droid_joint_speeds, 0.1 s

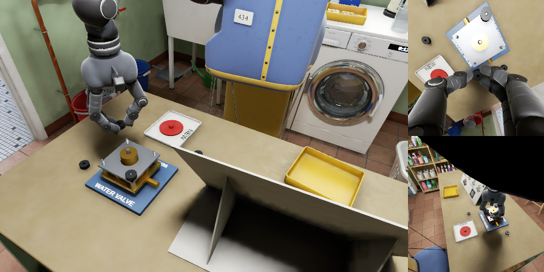R joints 133 36 -128 118 -66 25 -150, 672 -204 136, 0 0 -100, 72 -69 0, 13, tips 0 -18 176, 15 17 177, -15 20 178. Torso joints 580. Camera 1090 161 552, -71 -25 -66, -36 93 3

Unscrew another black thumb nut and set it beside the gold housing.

[-0.03, 0.31, 0.05, 0.04, -0.21, -0.08, 1.52, 1.00, 0.000, 0.000, 0.000, 0.000, 0.000, 0.000, 0.000, 0.000, 0.000, -0.001]
